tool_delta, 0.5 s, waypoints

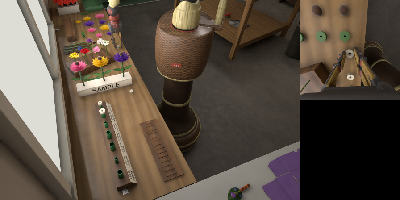R -250 897 1426, 0 100 0, 92 0 39, 29. Base. Camera 1772, 0 73 68, 100 0 0

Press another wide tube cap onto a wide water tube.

R475492418500500500490
